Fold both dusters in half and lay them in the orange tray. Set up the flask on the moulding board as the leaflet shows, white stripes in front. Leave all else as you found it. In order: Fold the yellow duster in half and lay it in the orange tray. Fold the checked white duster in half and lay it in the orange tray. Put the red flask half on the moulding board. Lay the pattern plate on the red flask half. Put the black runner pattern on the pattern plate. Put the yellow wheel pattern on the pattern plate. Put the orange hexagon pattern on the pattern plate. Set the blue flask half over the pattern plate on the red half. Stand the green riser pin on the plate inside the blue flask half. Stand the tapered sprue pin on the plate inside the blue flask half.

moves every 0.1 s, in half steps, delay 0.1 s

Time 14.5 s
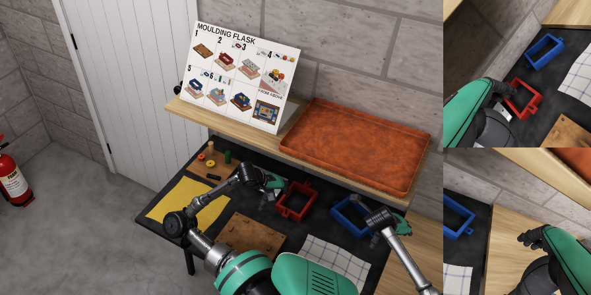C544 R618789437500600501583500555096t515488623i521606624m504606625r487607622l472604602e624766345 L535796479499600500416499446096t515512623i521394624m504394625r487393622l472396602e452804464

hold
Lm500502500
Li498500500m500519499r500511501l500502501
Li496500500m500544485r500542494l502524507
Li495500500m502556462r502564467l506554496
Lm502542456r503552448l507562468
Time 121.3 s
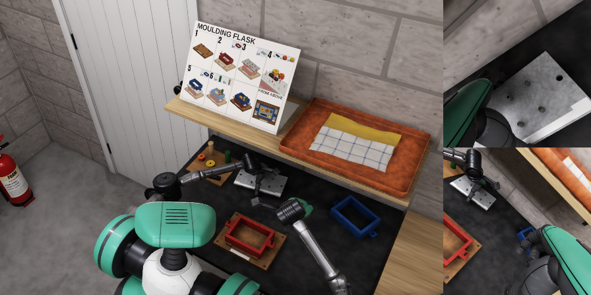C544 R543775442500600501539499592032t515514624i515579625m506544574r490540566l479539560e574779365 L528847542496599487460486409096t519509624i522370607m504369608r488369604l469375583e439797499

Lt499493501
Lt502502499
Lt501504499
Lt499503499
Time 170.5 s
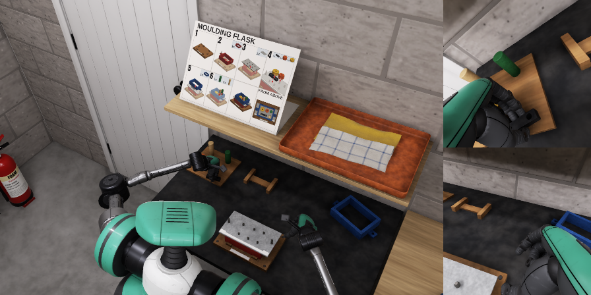C544 R551825471459586531554496584032t515514624i515579626m506544574r490540566l479539560e570794351 L478846555501600500463501407014t515472625i521443625m504443625r488443622l472441609e388802504

L501490496i500508497r500504500
L506476485500502500500t501483495r500504498
L517460461500504500500i499510496m500504498r500505498
L529448431500506500500t500484495i499511496
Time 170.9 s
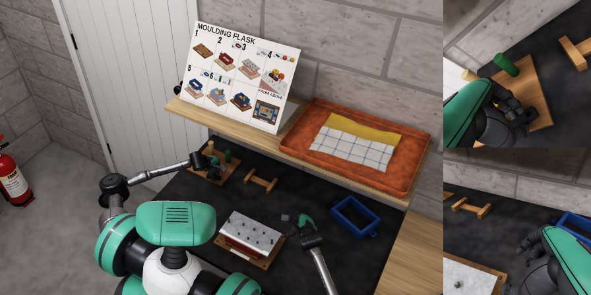C544 R551825471459586531554496584032t515514624i515579626m506544574r490540566l479539560e570794351 L480842551501600500462501408011t516469624i521442625m504443624r487445622l473445609e388801504

L538444409500506500500t499486496i499509497m500503499r501502499e515484506
L540446399500506500500t499484495i500510496r501502499e523484508
L542452395498508501500e530486510
L540456393498508501500
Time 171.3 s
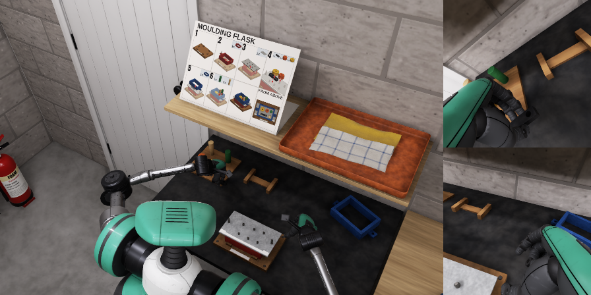C544 R551825471459586531554496584032t515514624i515579626m506544574r490540566l479539560e569794351 L487831532501600501458501409011t516469624i521443625m504443625r488445622l473445609e392798506

L541458391498508501500
L541462389500506500500
L542468387498506499500
L542474387498508499500e571492505
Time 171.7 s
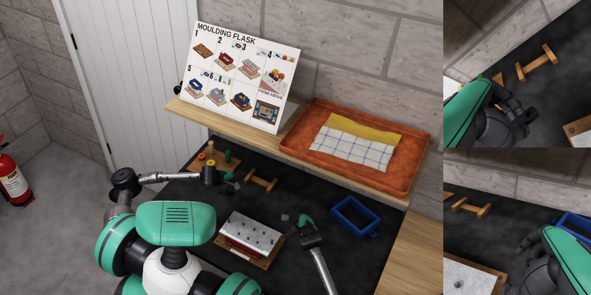C544 R551825471459586531554496584032t515514624i515579626m506544574r490540566l479539560e570794351 L494825513501600501454501411011t516469624i521443625m504443625r488445622l473445609e399798507

L540480387498508501500
L538488384499508502500e579480499
L538496384499508502500e580460497
L538506384500508500500e576440494
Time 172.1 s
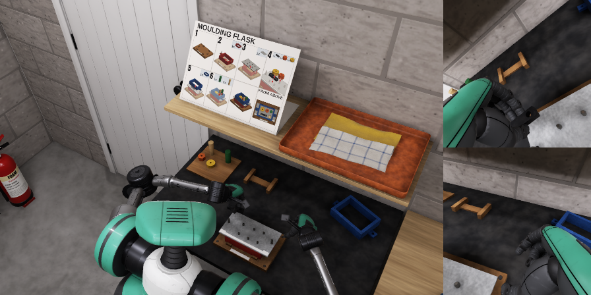C544 R551825471460586531554496584032t515514624i515579626m506544574r490540566l479539560e570794351 L502821490500600500450500414011t516469624i521443625m504443625r488445622l473445609e414796508

L530520398498506499500e567438490
L521530425498504499500e549452489
L512528456e529478493
L505514481498502499500
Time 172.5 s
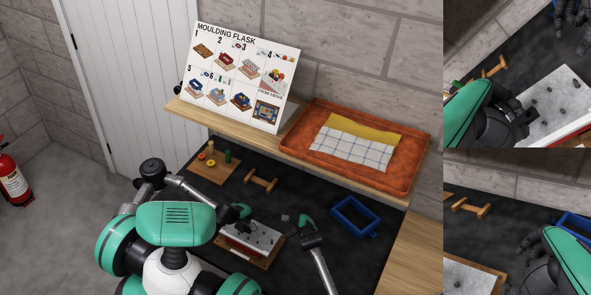C544 R551825471459586531554496584032t515514624i515579626m506544574r490540566l479539560e569794351 L508826472500600500447500415011t516469624i521443625m504443625r488445622l473445609e428785506

Lt498483495
hold
hold
L498502499500506500500
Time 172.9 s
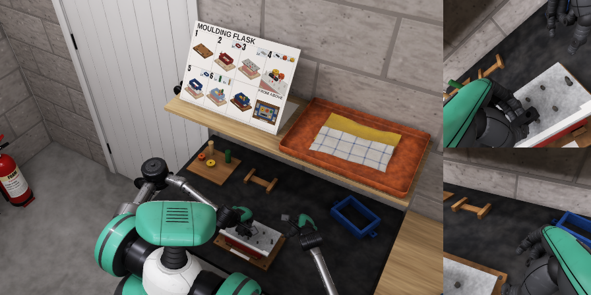C544 R551825471459586531554496584032t515514624i515579626m506544574r490540566l479539560e570794351 L508827470500600499446499416011t516469625i521443625m504443625r488445622l473445609e429784506

L498504501498512499500
L498508501496514499500
L498512501497512497500
L498516499
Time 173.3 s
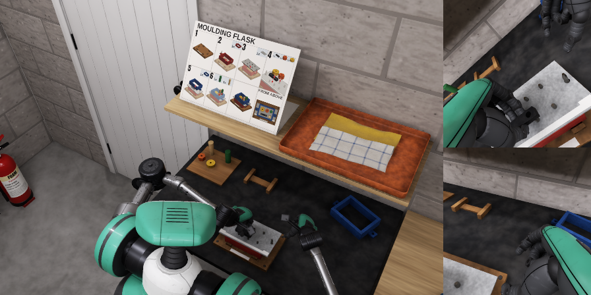C544 R551825471459586531554496584032t515514624i515579626m506544574r490540566l479539560e570794351 L508828471501600497440498420011t516469625i521443625m504443625r488445622l473445609e427785506

L498518499500502500500
L498520499
L501520498
L500514500t497489496i499507498m500502499
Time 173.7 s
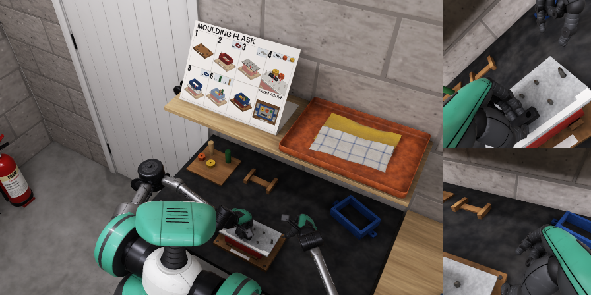C544 R551825471459586531554496584032t515514624i515579626m506544574r490540566l479539560e570794351 L507832470501600497439498421011t516469625i521443625m504443625r488445622l473445609e425788507

hold
Lt498487496i499508497
Lt498484495m500503499
L498504499t499482495i500509497
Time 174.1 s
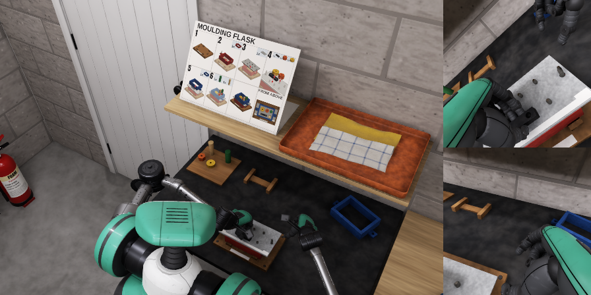C544 R551825471460586531554496584032t515514624i515579626m506544574r490540566l479539560e570794351 L508832470501600497439499421012t515470624i520443625m504443624r488445622l473445609e425788507

Lt499491498i500504499m500502500r500501499
L500502500t500501500i500501500m501500500r500501500
L500500500i500499500m500499500r500499500l500499500
L500498500t500502500i500498500m500498500r500498500l500498500
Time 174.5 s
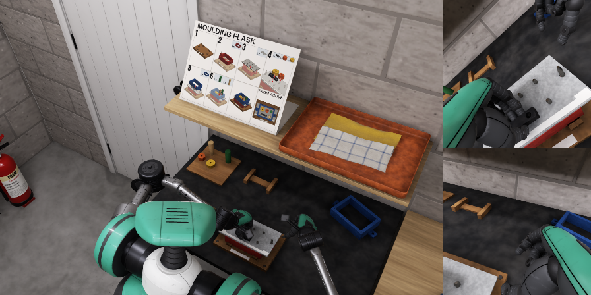C544 R551825471459586531554496584032t515514624i515579626m506544574r490540566l479539560e570794351 L507832470501600497439498421014t515471625i520443625m504443625r487444622l473445609e425788507

L498486501t500502500i500497500m500497500r500497500l500497500
L498470501t500503500i500497500m500497500r500497500l500496500
L488460520500506500500t500507500i500490500m500490500r500488500l500488500
L472460548500516500500t500511500i500485500m500485500r500482500l499481500e430480512
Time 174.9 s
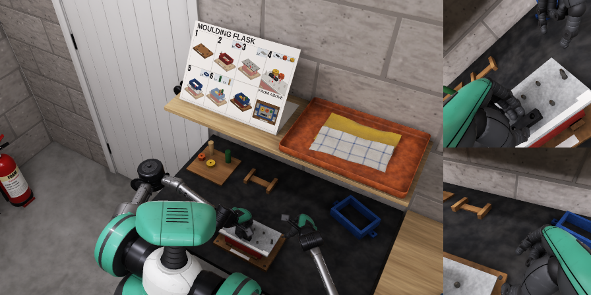C544 R551825471459586531554496584032t515514624i515579626m506544574r490540566l479539560e570794351 L507829471501600497438498421019t515474625i521439625m504440625r487441622l473441609e425787507

L455466579502524501500t500515500i500481500m500484500r500479500l500479500e388484515
L444474597502526501500t500517500i500481500m500482501r500485500l500478499e372492506
L444484603500528500500i500486500m500485500r500486500l501485499
L446488605500528500500
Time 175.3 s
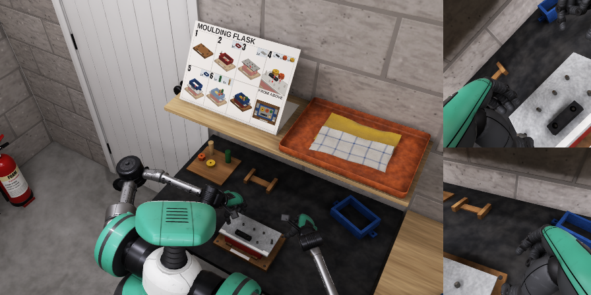C544 R550825471459586531554496584032t515514624i515579626m506544574r490540566l479539560e569794351 L498823487500600498427499432058t515491625i521417625m504419626r487419622l472415609e407784509

L449494608500530500500
L451498609502530501500l500499500
L455502610502528499500
L457506610502528499500
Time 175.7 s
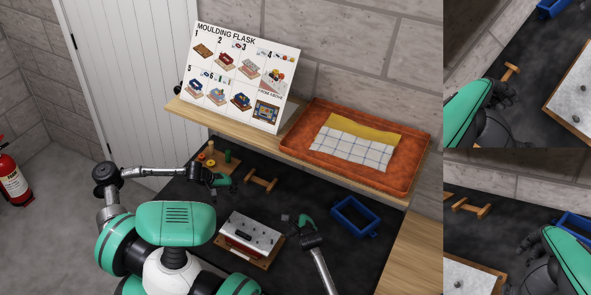C544 R551825471459586531554496584032t515514624i515579626m506544574r490540566l479539560e569794351 L489822508500600498414499449068t515495625i521412625m504412625r487411622l473409609e385786505

L459510611502530501500e464502486
L463514612502530501500e483502493
L466518613502530501500e498506499
L469522612502530499500
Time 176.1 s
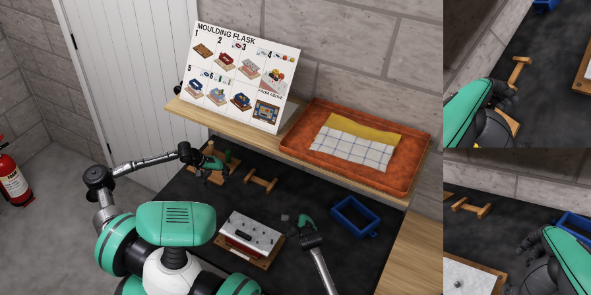C544 R551825471459586531554496584032t515514624i515579626m506544574r490540566l479539560e570794351 L480824534500600498405500469068t515495625i521412625m504412625r487411622l473409609e378788502

L471526610502530499500
L476530610502530501500
L480534611502530501500
L486538610502530501500
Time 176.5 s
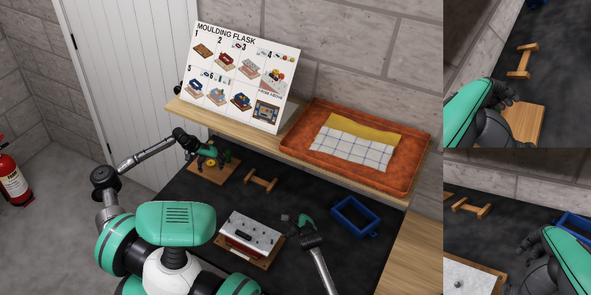C544 R550825471460586531554496584032t515514624i515579626m506544574r490540566l479539560e570794351 L475830556500600499401500489068t515495625i521412625m504412625r487411622l473409609e386791505

L489538599504526501500
L495532579504522499500
L496520551504514499500
L500508523502506501500
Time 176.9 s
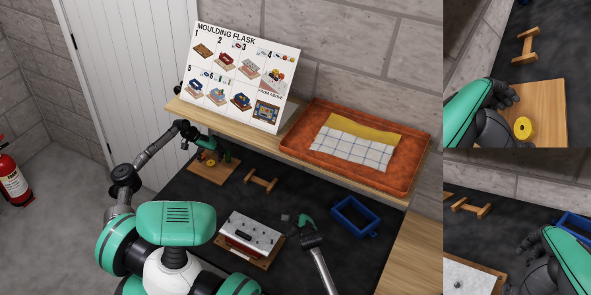C544 R551825471460586531554496584032t515514624i515579626m506544574r490540566l479539560e570794351 L474836571501600499400501504068t515495625i521412625m504412625r487411622l473409609e400793508

L498500506
hold
hold
hold
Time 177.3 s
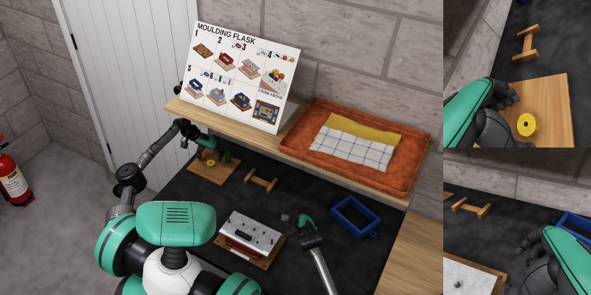C544 R551825471460586531554496584032t515514624i515579626m506544574r490540566l479539560e570794351 L474837573501600500400501505068t515495625i521412625m504412625r487411622l473409609e405793508

hold
L501516502t500495500i500505500m500506500r500505500l500505500
L502532507500498500500t500489500i500511500m500511500r500510500l500511500
L503544505t500489500i500512500m500512500r500511500l500512500
L501538502t500489500i500512500m500512500r500512500l500511500
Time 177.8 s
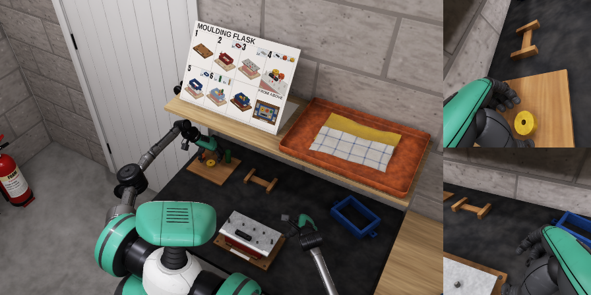C544 R551825471460586531554496584032t515514624i515579626m506544574r490540566l479539560e570794351 L474841574501600500400501504054t515489625i521420625m504419625r487418622l473418609e406794508

L500524500t500490500i500511500m500511500r500512500l500505500
Lt500490500i500505500m500505500r500506499l500505500
Lt500497500i500504500m500504500r500505499l500505500
Lt500497499m500501500r500505500l500507500
